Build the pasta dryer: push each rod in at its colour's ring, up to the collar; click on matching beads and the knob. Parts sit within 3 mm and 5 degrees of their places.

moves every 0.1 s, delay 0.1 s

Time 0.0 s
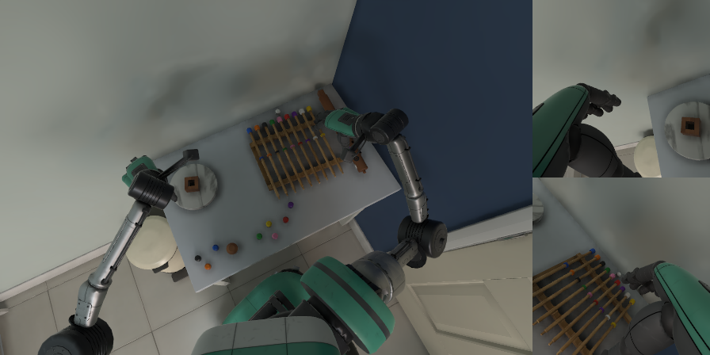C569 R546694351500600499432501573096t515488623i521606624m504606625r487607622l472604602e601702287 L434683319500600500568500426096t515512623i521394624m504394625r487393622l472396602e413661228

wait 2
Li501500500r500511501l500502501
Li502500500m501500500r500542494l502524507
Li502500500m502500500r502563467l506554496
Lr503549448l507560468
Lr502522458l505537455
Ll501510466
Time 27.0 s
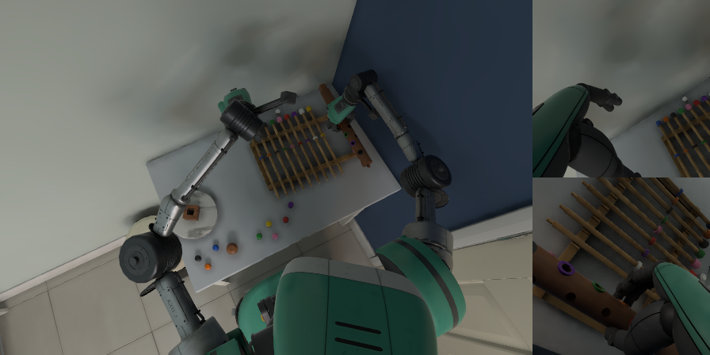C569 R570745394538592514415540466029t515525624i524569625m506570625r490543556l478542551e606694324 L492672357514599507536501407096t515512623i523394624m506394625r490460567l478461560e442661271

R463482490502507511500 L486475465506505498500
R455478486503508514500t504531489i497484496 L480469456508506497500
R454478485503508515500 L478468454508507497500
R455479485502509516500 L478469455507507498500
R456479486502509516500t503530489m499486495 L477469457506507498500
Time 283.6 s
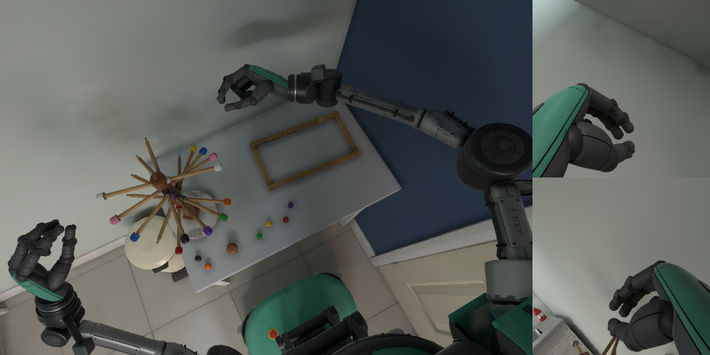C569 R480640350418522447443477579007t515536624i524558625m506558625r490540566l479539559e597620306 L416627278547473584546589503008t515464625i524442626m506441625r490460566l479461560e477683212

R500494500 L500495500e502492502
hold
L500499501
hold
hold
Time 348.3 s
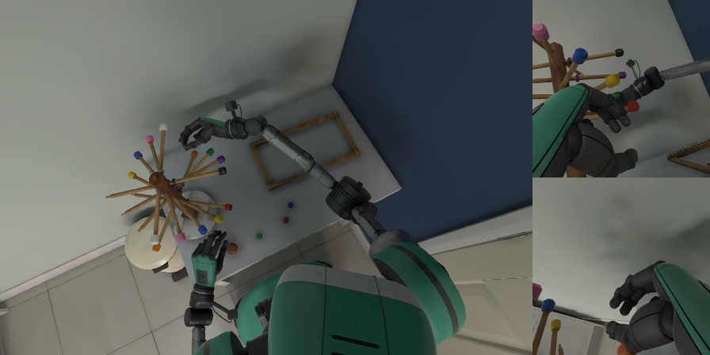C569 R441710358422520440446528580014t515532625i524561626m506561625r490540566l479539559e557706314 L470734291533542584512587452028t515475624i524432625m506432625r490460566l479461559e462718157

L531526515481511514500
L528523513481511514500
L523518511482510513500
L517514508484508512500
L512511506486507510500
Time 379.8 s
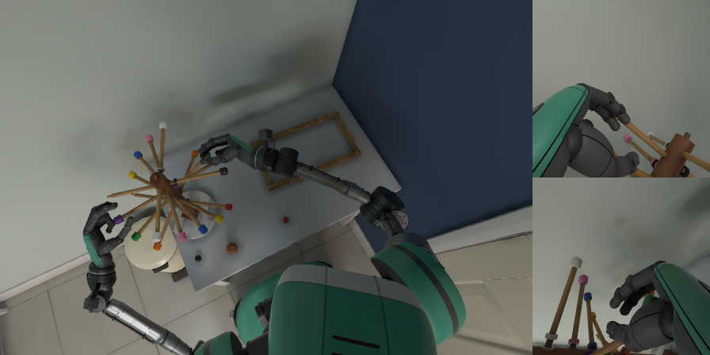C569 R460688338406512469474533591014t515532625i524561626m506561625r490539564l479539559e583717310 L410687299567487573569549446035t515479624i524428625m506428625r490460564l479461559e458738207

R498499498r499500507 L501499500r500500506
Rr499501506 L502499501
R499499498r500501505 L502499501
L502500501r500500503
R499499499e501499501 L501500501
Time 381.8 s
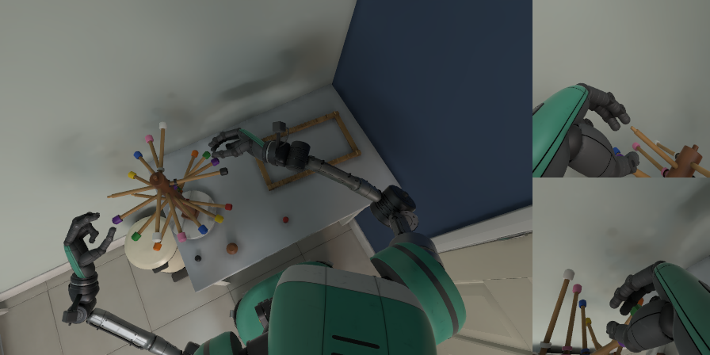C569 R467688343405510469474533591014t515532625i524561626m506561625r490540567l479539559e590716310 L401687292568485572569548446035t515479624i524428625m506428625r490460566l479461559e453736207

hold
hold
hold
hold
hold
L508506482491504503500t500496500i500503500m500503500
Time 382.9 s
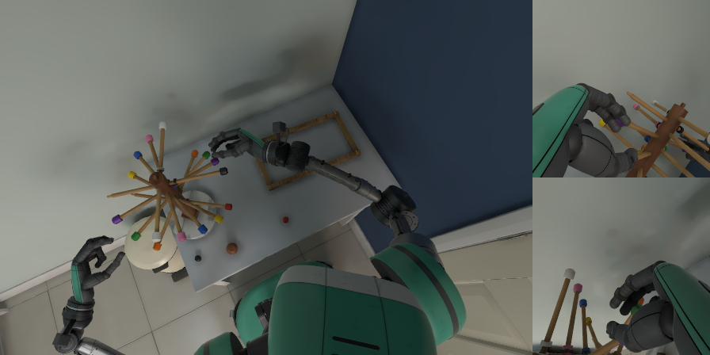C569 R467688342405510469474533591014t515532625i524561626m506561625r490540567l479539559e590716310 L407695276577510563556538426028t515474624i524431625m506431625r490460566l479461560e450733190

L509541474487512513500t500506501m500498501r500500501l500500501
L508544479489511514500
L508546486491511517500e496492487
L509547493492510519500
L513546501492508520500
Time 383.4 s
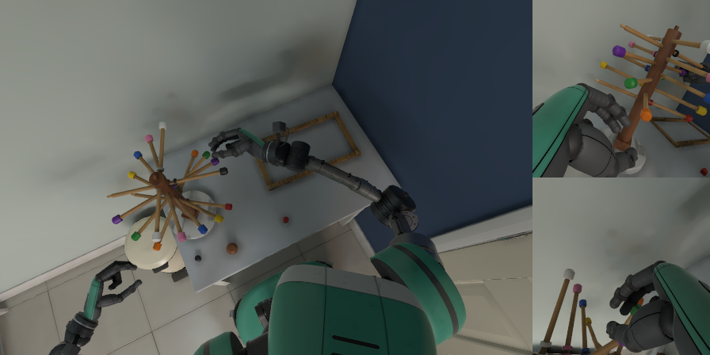C569 R467688343405510469474533591014t515532625i524561626m506561625r490540567l479539559e590716310 L412718263581542541530531410027t515474624i524432625m506432625r490460566l479461560e448728180

L517544507491506522500
L522538513490504523500
L526531519490503523500
L530523523488502522500
L533516525487500522500
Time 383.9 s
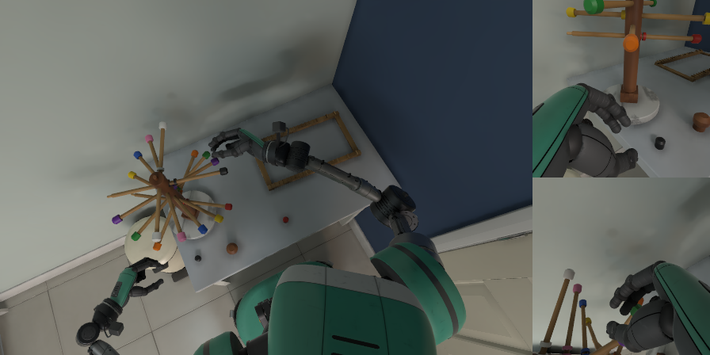C569 R467688343405510469474533591014t515532625i524561626m506561625r490540567l479539559e590716310 L422741267561576523510522403027t515474624i524432625m506432625r490460566l479461560e451727176

L537510526486499521500
L537507526486499519500
L528510519491499513500
L517514510496499507500
L508511503
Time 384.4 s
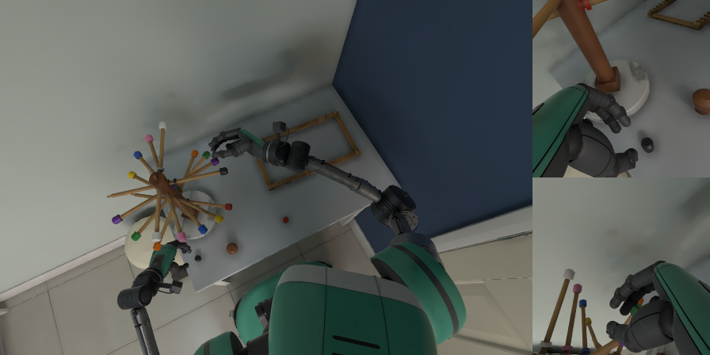C569 R467688343405510469474533591014t515532625i524561626m506561625r490540567l479539559e590716310 L438749279531595503505501400027t515474624i524432625m506432625r490460566l479461560e447725176

L503504500500500501500
hold
hold
L502512500
L504524499499500499500
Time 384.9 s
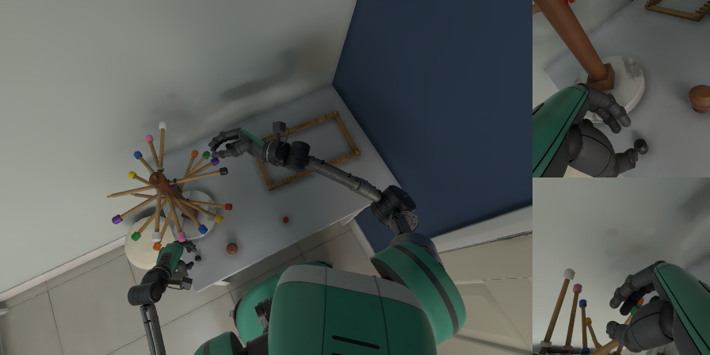C569 R467688343405510469474533591014t515532625i524561626m506561625r490540567l479539559e590716310 L440752279528596502506500400027t515474624i524432625m506432625r490460566l479461560e448725176

L506527499
L506523500
L505514500
hold
hold
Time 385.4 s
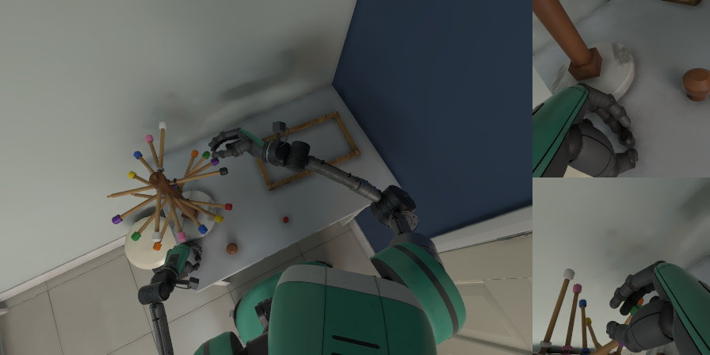C569 R467688343405510469474533591014t515532625i524561626m506561625r490540567l479539559e590716310 L443763279529596501506499400027t515474624i524432625m506432625r490460566l479461560e451727175

L500500500t500498500i500502500m501502500
Lt500496500i500504500m500504500
Lt500496500
Lt500496500i500504500m500504500
Lt500497500i500504500m500504500
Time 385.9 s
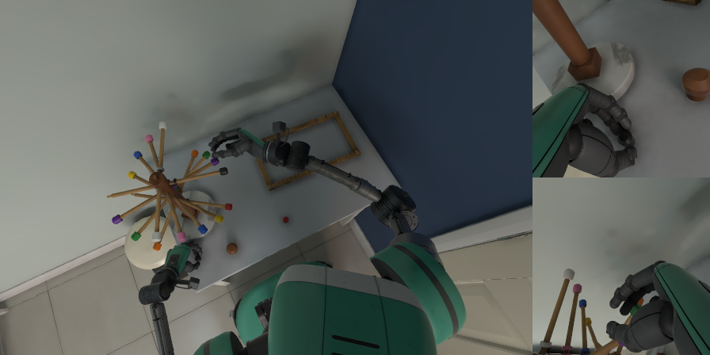C569 R467688343405510469474533591014t515532625i524561626m506561625r490540567l479539559e590716310 L443763279529596501506499400020t515471624i524436625m506436625r490460566l479461560e451727175

Lt499497500
Lt500495498
Lt502483494i499507497m500507497r500500497l500500498
Lt503474489i498512495m499512494
Lt503477491r500500497l501500497
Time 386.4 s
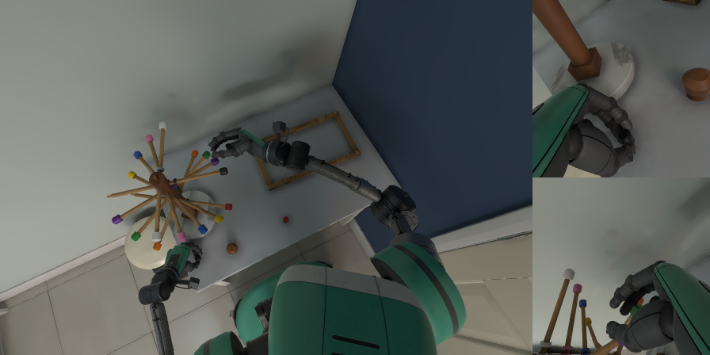C569 R467688343405510469474533591014t515532625i524561626m506561625r490540567l479539559e590716310 L443763279529596501506499400012t516466623i524439625m506439625r490460565l479461559e451727175

Lt502479492i498512496r500500497
Lr500500497l501499497
Lr500500497
Lt502482493i498510496m500510495r500500497l500500498
Lt501483494i498510497m501509496l500500498
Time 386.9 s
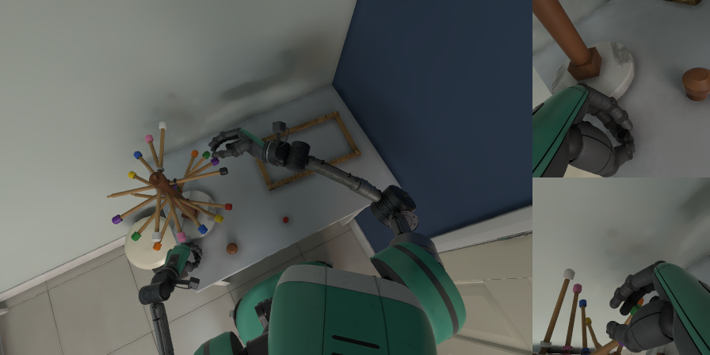C569 R467688343405510469474533591014t515532625i524561626m506561625r490540567l479539559e590716310 L443763279529596501506499400011t516465623i524440625m505439624r490460560l479460555e451727175

Lt501485495i498509497r500499497l500500498
Ll500499498
Lt501486495i498508497m499508496
L500499500t501486496m499507497r499499499l500499499
L500496500t501487496i498507497l500499499
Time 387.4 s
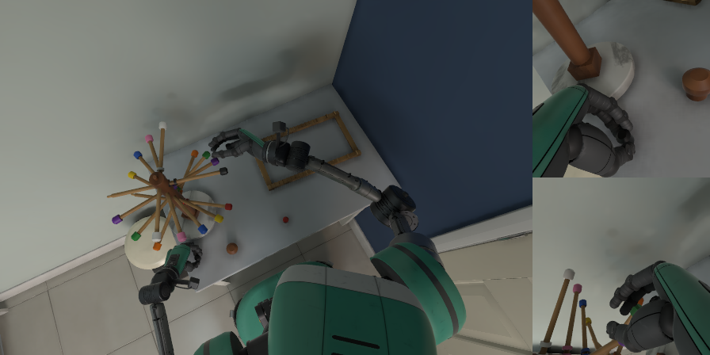C569 R467688343405510469474533591014t515532625i524561626m506561625r490540567l479539559e590716310 L443763279529596501506499400011t516466623i524440625m506439624r491459557l479459552e451727175

L500492500r499499499
L500484500i499507498r500498499
L500479500t501486495i499508498
L500484500t501485495m500508497
hold
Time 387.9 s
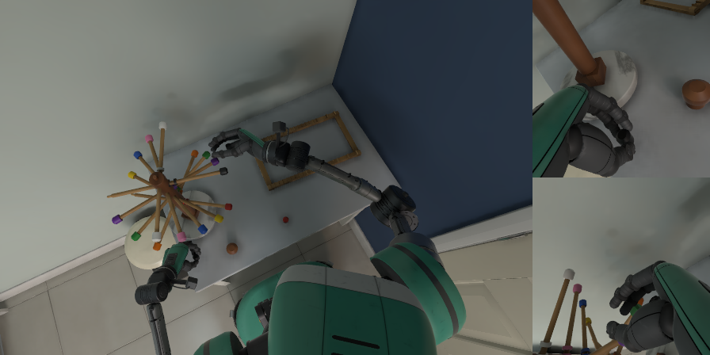C569 R467688343405510469474533591014t515532625i524561626m506561625r490540567l479539559e590716310 L443756279529596501506499400011t516466623i524440625m506439624r490457556l478458551e450726175

Lt501486495
Lt501487496m500507497
R501497498500502500500 L497498501500499499500t500488496i498507497
R509483490501509501500 L480492505502495492500e499505509
R517471481501518501500 L462485510505491484500
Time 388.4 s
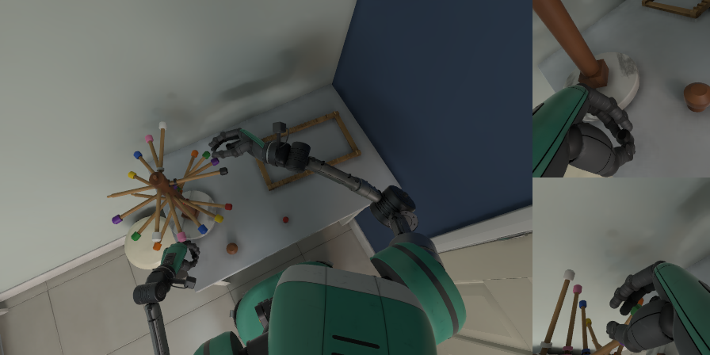C569 R468687342405510472477533591014t515532625i524561626m506561625r490540567l479539559e590716310 L442755280531595502507499400012t515466623i523440625m506439624r490457556l478458551e449726175

R515477470499523502500 L453480512505490480500i499507498
R506490465498522504500e477521480 L454477513504490479500t501486496i499508498
R495497474498514503500e477514486 L457473515504490479500
R487498487e479505495 L460470516503491480500
R485499495e483501500 L463468516503492480500
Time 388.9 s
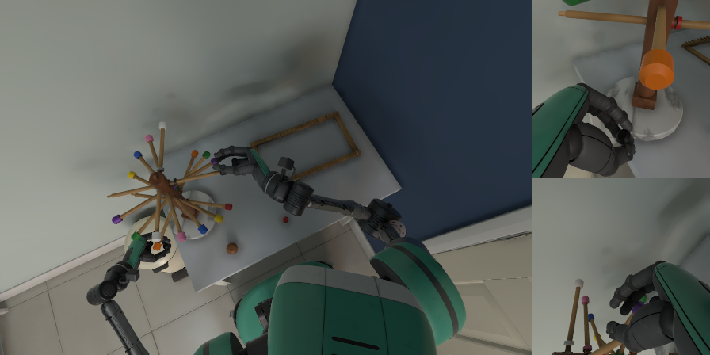C569 R471679330400506503505534594014t515532625i524561626m506561625r490540567l479539559e583724303 L420742288562577517525501403012t515466624i523440625m506439624r490457556l478458551e442727188

R487500497500500500500e487500501 L466466515502492479500t501488496i499507497
L469463514502493479500t500489497i499506498m500506498
L471461513503494480500t500490497
R500500499 L474460513503495479500i499505498
L476459513503495479500t500491497
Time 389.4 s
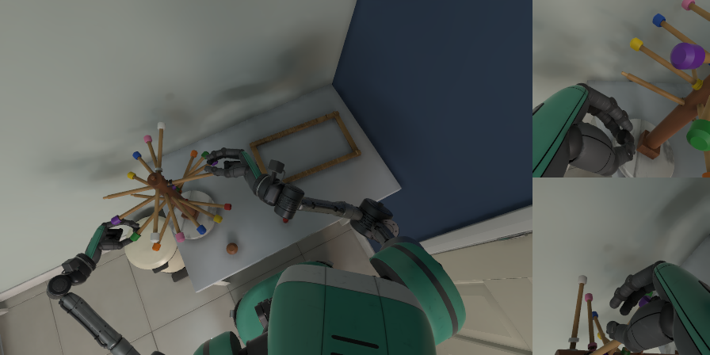C569 R467679329400506503505534594014t515532625i524561626m506561625r490540566l479539559e577724303 L403722296583548528535494407012t515466624i524440625m506439625r490457556l478458551e431723203

L479458512503496478500m500505497
L481457510504497478500
R500499500 L484456510504497478500t501490497
L486455510504498477500t501487496i499506498m500507497
L489454509505498476500t501486495
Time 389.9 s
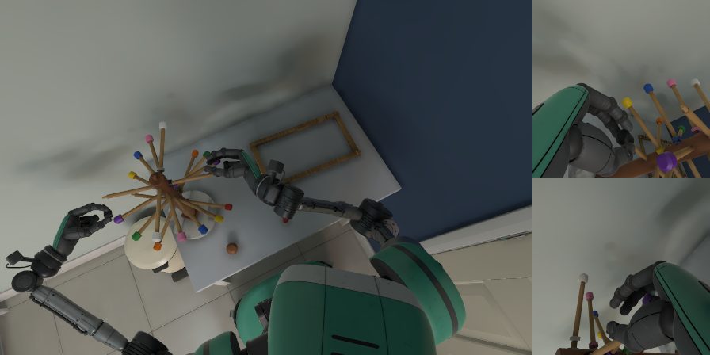C569 R466679329400506503505534594014t515532625i524561626m506561625r490540566l479539559e577724303 L394698302593509535536484408012t515467624i524440624m506439624r490457556l478458551e424715216

L493457508505499478500t501484495i498508498m500508497
L503470507504499484500t501485495
L512484506503499491500
L511495504m500509496
L504498501t501488496i499508497m500508497
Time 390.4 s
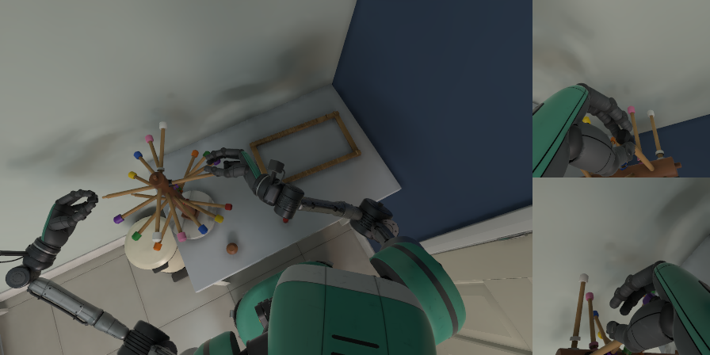C569 R467679329400506503505534594014t515532625i524561626m506561625r490540566l479539559e577724303 L394681306591480536532481407011t515466623i523440625m506439624r490457556l478458551e425714222

Li499507497
Lt501489497m500507498
L501501500i499506498
L504501501500501500500
L506501501500502500500
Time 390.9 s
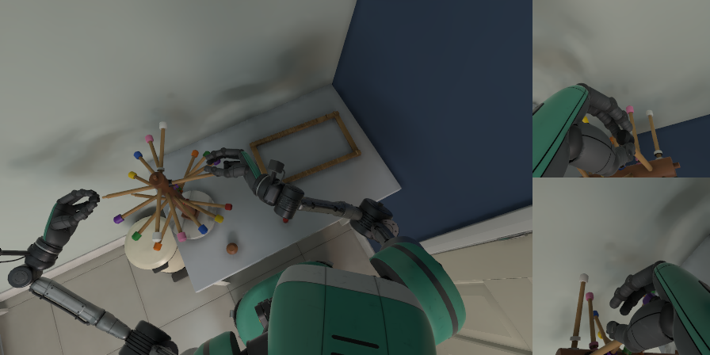C569 R466679329400506503505534594014t515532625i524561626m506561625r490540566l479539559e577724303 L395681306591480536532481407012t515467624i524440625m506440625r490457556l478458551e425715222

L507501502t500489496i499505498m500506497
L508501502t500490497
L509500502t500491498i499505499m500505498
L509500502t500490497
L506500501t500489497m500506498
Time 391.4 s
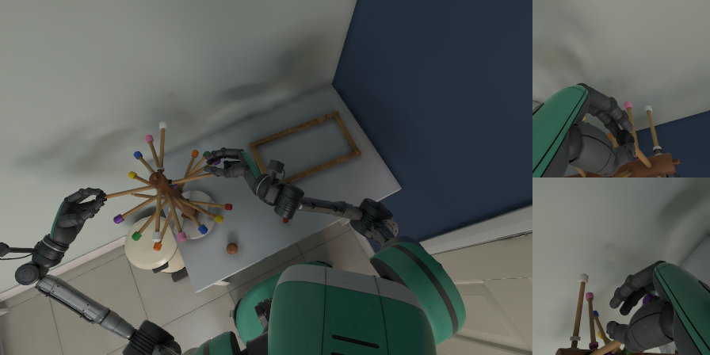C569 R467679329400506503505534594014t515532625i524561626m506561625r490540566l479539559e577724303 L399681307592480534531481407012t515467624i524440625m506440625r490457556l478458551e427717222

Lt500490497m501505497
R499500499 Lt500492498m501505498
Lt500493498i499504498m500504498
hold
Lt500494498i499503499m500503499
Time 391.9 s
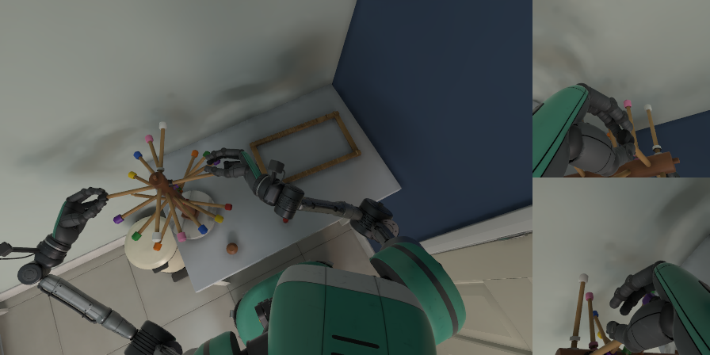C569 R467679329400506503505534594014t515532625i524561626m506561625r490540566l479539559e577724303 L399682307592480535531481407012t515467624i524440625m506440625r490457556l478458551e428718222

Lt500498500i500501500m500501500
Lt500501500i500500501m501499500
Lt500501500i500499500m500499500
L501499500t500502500i500498500m500498500
Lt500502500i500497500m500497500
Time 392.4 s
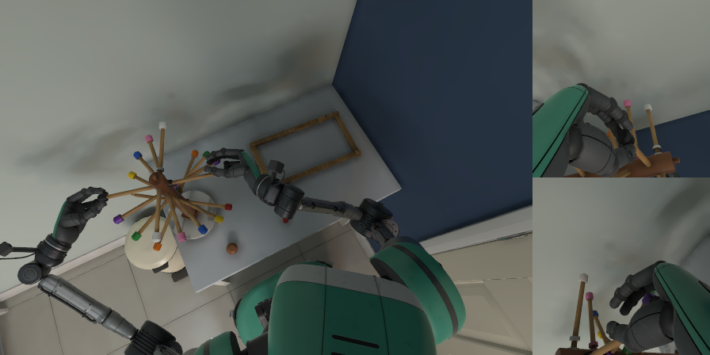C569 R466679329400506503505534594014t515532625i524561626m506561625r490540566l479539559e577724303 L400682307592480534531481407015t515469624i524439625m506438625r490457556l478458551e428718222

Lt500505500i500494500m500494500r500501501l500501501
Lt500509500i500491500m500491500r500501502
Lr500502506l501502505
Lr500501504l501501504
Li500498500r500501507l501502504
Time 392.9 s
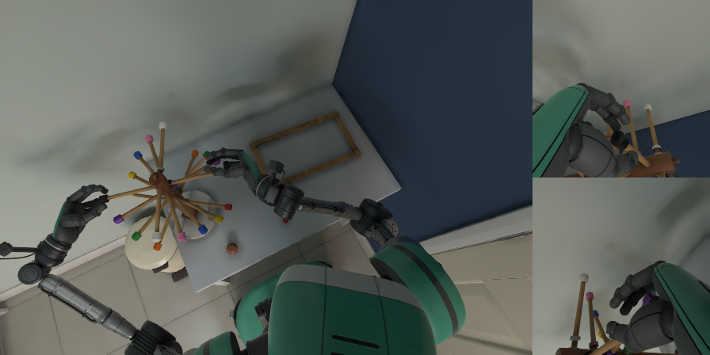C569 R466679329400506503505534594014t515532625i524561626m506561625r490540566l479539559e577724303 L400682307592480534531481407034t515478624i524429625m506429625r490459560l479460554e428718222

Lr500501505l500501504
R500499500 L501499501499500501500r500501503
R501497500500500498500 L504494504498496506500r500500502
R502495500501500496500 L507489508497492512500
R502495500 L510487509496490515500
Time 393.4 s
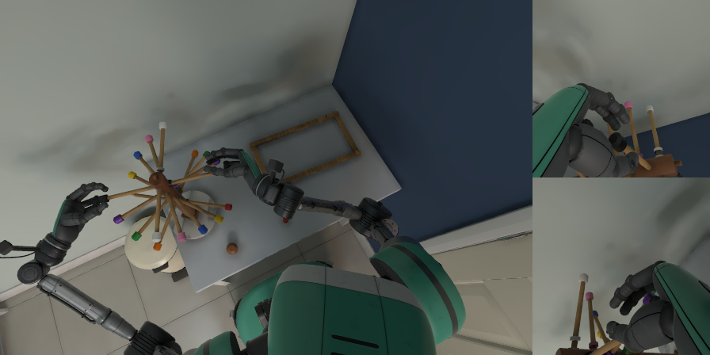C569 R466679329400508503506534594014t515532625i524561626m506561625r490540566l479539559e576724303 L401680309591486538535481408036t515479624i524428625m506428625r490460566l478461559e427718221

R500497500 L510487509496490515500
R497500500 L510492506498493509500
R495501499 L509498504
R493501497 L508501503
R491501496 L511501504
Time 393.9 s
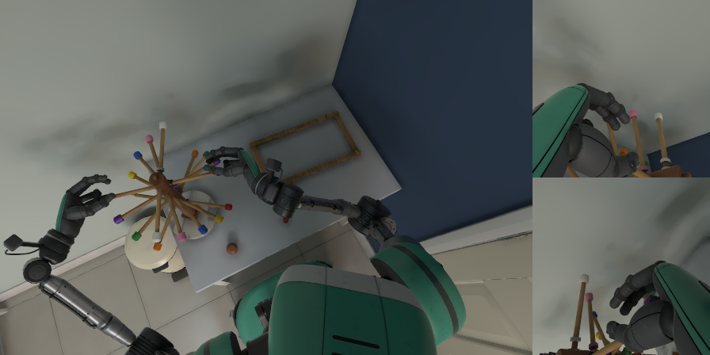C569 R466678329401510503506533594014t515532625i524561626m506561625r490540564l479539559e575723305 L405677312587503549549484414036t515479624i524428625m506428625r490459564l478461559e427718218

R489501495 L513501504500501500500
R487500494r500500504 L515501505r500501505
Rr500500504 L514501505
Rr500499506 Lr499502507
R492499495 L510501503r499502508
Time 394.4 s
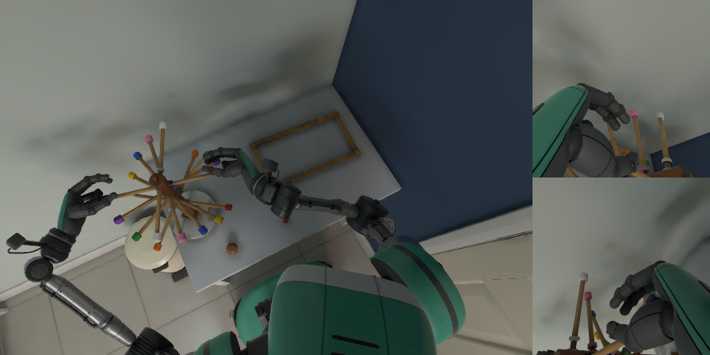C569 R465678329401512503507533594014t515532625i524561626m506561625r490542560l479539559e574722305 L405677313587505549550485414036t515479624i524428625m506428625r490459561l478461559e427718217

R496499496r500498507 L506500502
R497499498r500498508 L503500502r500502509
R498499499r500499507 L501500502r500501507
Rr500499508e500499500 L501500501r500500507
R498500498r501499508 L501500501
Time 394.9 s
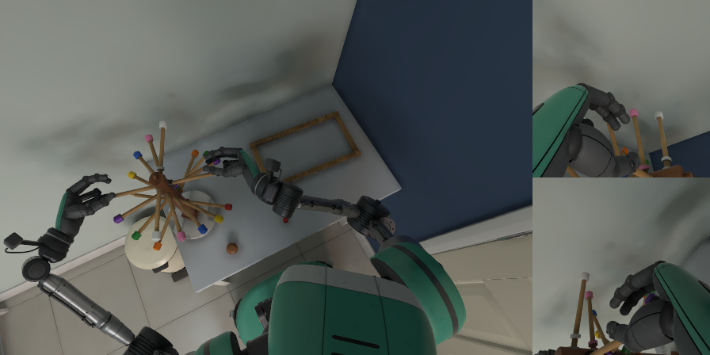C569 R466678329401511503506533594014t515532625i524561626m506561625r490540565l479539559e574723305 L404677313587505549549485414036t515479624i524428625m506428625r490461566l478461559e426717218

R498500499 L501500501r501500505
R498500499 Lr501500504
R498501500r500500505 L501501501
R499501499r499500503 L500501500
R503500500r499500502 L495500499
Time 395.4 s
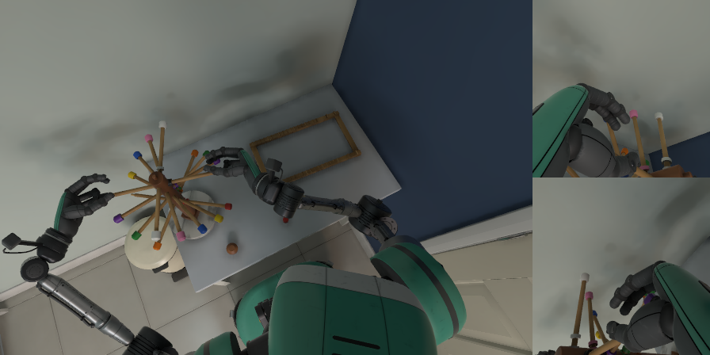C569 R467678329401510503506533594014t515532625i524561626m506561625r491539570l479539559e575722305 L403677313587504549549485414036t515479624i524428625m506428625r491461569l478461559e426717218

R509500502r499500501 L489500497
R517500505r500501498 L478500494r500499498
R522499505r500501496 L472499492r500499496
R516499503r500501496 L480499494
Rr500500498 L492500498
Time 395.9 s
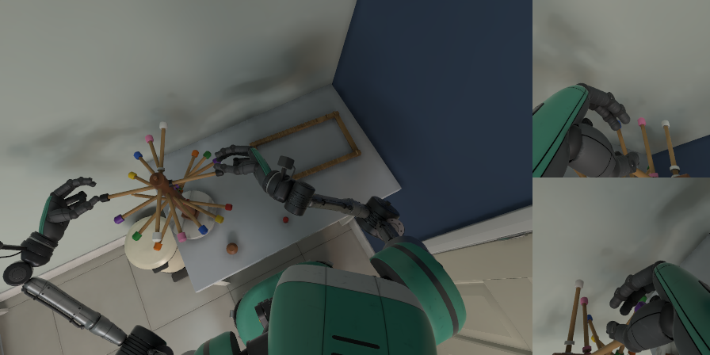C569 R474678331401510503506533594014t515532625i524561626m506561625r490540568l479539559e581723304 L394677310587503549548484414036t515479624i524428625m506428625r491460568l478461559e423713219

Rr500500499 L499500500r500500499
Rr500500499
hold
hold
R501499500
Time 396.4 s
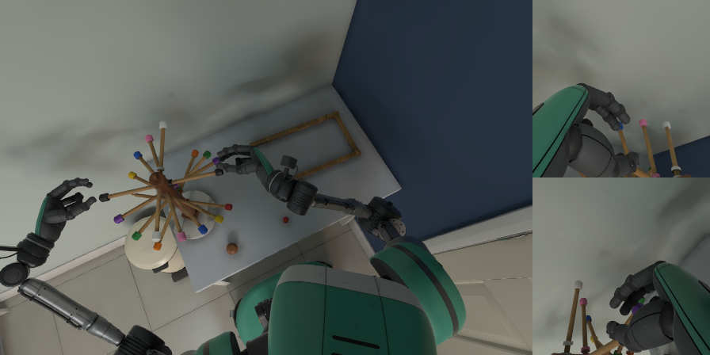C569 R474678331401510503506533594014t515532625i524561626m506561625r490540566l479539559e582723304 L393677310587503549548484414036t515479624i524428625m506428625r491460566l478461559e423712219

R501500501
R501500501
hold
hold
L516483495498502508500t500497500i500503500m500502500
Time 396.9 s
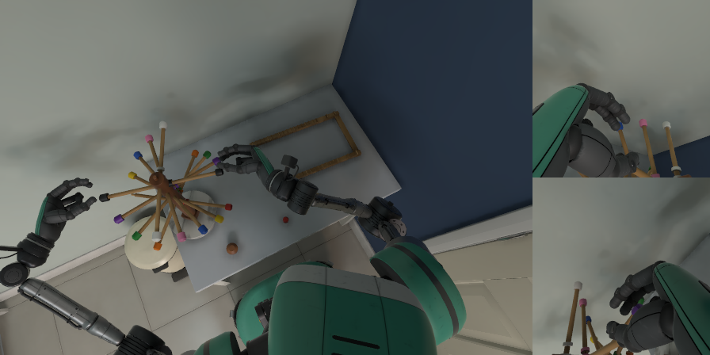C569 R474678331401510503506533594014t515532625i524561626m506561625r490540566l479539559e583723304 L393677310587503549549484414036t515479624i524428625m506428625r491460566l478461559e423712219

L532466490496505517500t500495500m500501500
L540459487495507521500t501481496i499509498m500508498r499500497l500499499
L542462487494508521500t500499500i500501500m500500501r499500500l500500501
L544467488493509522500t501488497i499507499m500506499r500500499l501500499
L546472488492510522500t500508502i500498501m500499501r500500501l501500501
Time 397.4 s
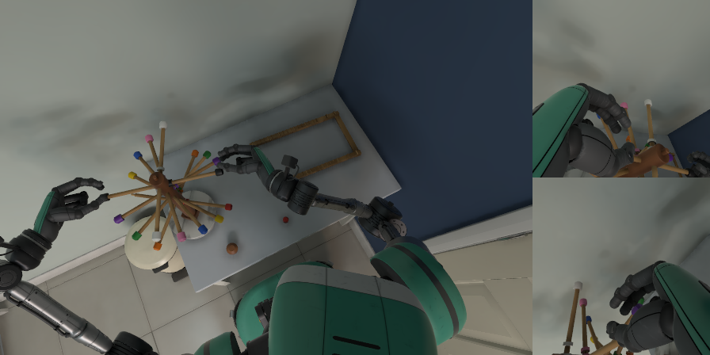C569 R474678331401510503506533594014t515532625i524561626m506561625r490540566l479539559e583723304 L411662304586534538543492410021t515469623i524433625m506432625r490460565l478461559e418705217

L548479489492512521500
L549488490492513521500l500500501
L551499492492514520500
L552509494492515519500
L550519497494515517500e496488503
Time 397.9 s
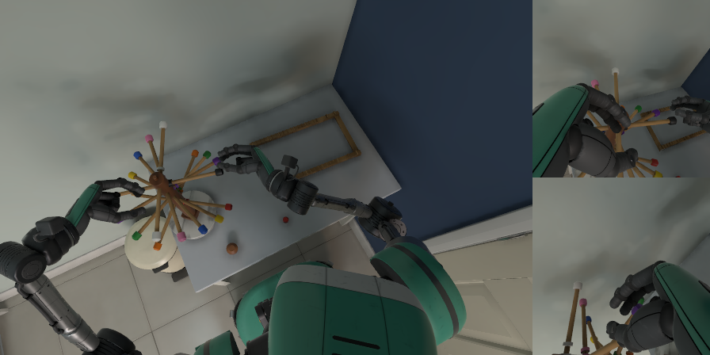C569 R474678331401510503506533594014t515532625i524561626m506561625r490540566l479539559e583723304 L436657298571569512525492404027t515474625i523432625m506432625r490460566l479461560e412692220

L547526499495514515500e498493501
L544532501497512513500
L543534503498511512500
L541538504499511510500
L539538505500510510500
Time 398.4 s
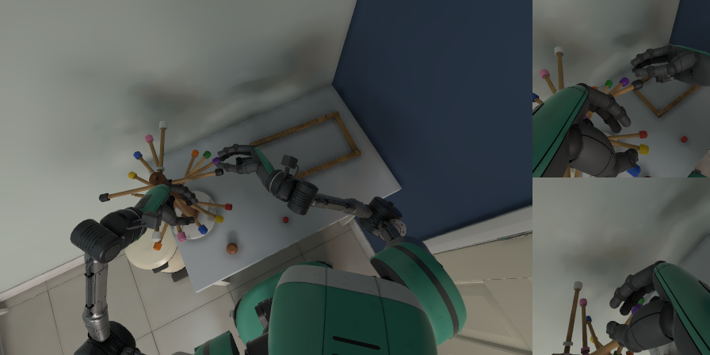C569 R474678331401510503506533594014t515532625i524561626m506561625r490540566l479539559e583723304 L460673297551586493505489401028t515475625i523432625m506432625r490460566l479461560e412691223

L538540506501509509500
L537540507501508509500
L536541507502508508500
L535541507503507508500
L535541507503507508500
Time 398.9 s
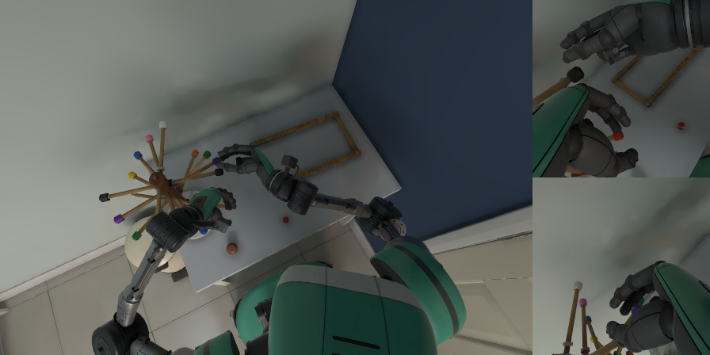C569 R474678331401510503506533594014t515532625i524561626m506561625r490540566l479539559e583723304 L479695301534593488490490401028t515475625i523432625m506432625r490460566l479461560e416698228

L535542508503506508500
L534543508503506508500
L534542509504505508500e519522512
L533542509505505508500e521522512
L533543509505505507500
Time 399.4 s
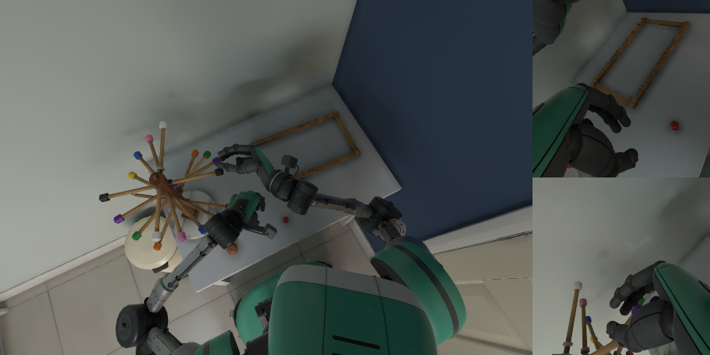C569 R474678331401510503506533594014t515532625i524561626m506561625r490540566l479539559e583723304 L497718305518598490481494402028t515475625i523432625m506432625r490460566l479461560e424707235

L533543509505505507500
L532543510505504508500
L532543510505504508500
L531542509505504507500
L521537506
